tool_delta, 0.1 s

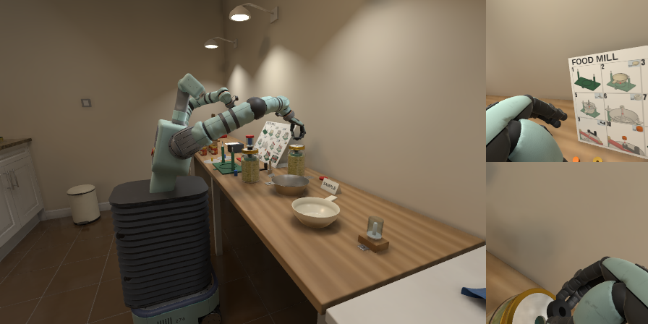R 293 189 1251, 0 100 0, 99 0 11, 19, tips 13 24 105, 18 55 105, 3 56 105. L -20 109 1588, 33 94 -12, -35 0 -94, 81, tips 13 10 103, 18 -89 104, 3 -90 105. Base. Camera 1210, -1 25 97, 100 2 0

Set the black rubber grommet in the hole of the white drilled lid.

R500500509498499500486t500509497i499494499m500497499 L500500500t500500500i500500500m500500500 B500500500
